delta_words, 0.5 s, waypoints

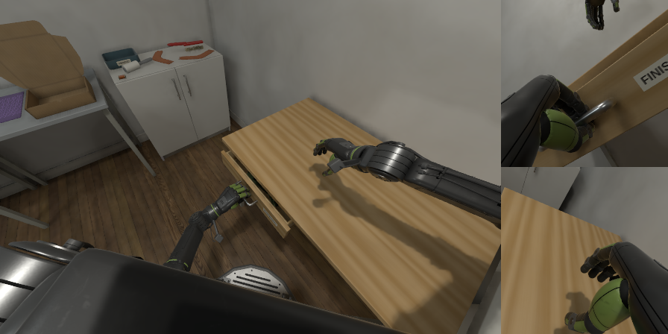R 234 449 361, -11 98 19, -17 -21 96, 60, tips 15 9 124, 21 84 125, 4 85 126, -13 85 122, -27 87 109. L -12 673 360, 72 47 51, -39 88 -27, 0, tips 15 -42 123, 20 -52 124, 4 -52 123, -13 -53 121, -27 -59 109. Base. Head 13 53. Camera 1374, 0 80 61, 100 0 0

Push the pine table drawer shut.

R right 0 tipaway 0 open 1t500500500i500501500m500500500r500500500l500500500 L right 15 up 2 away 11 tipaway 0t502487496i501503499m500500500r500499501l500500500 B500500500
